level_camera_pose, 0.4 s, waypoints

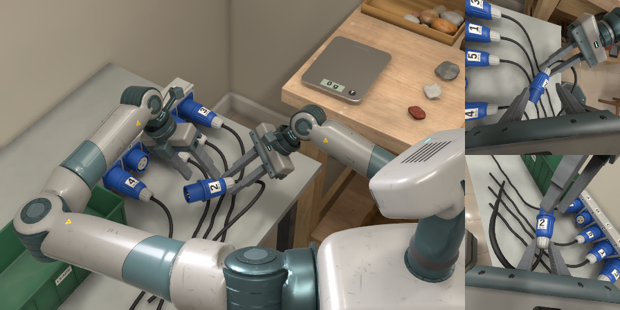R -13 1284 1083, -68 73 -7, -37 -26 89, 31. L -83 1217 1054, 44 90 2, 83 -40 -38, 70. Camera 2072, -1 74 68, 100 1 0
R497821521432573493463474589031 L479804513544590502583460462070

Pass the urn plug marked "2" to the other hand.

R496819524434575507490483598000 L475801519555582517584447486070
